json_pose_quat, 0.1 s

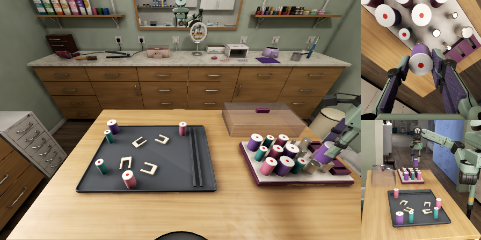R 517 -437 158, 0 0 -100, 72 -69 0, 38. Base. Camera 242 1 473, 78 1 -63, 1 -100 0
{"arm": {"position": [0.517, -0.437, 0.158], "rotation": [0.002, 0.919, 0.394, -0.002], "gripper": 0.038}, "base": [0.000, 0.000, 0.000]}

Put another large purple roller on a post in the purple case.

{"arm": {"position": [0.518, -0.437, 0.148], "gripper": 0.028}}
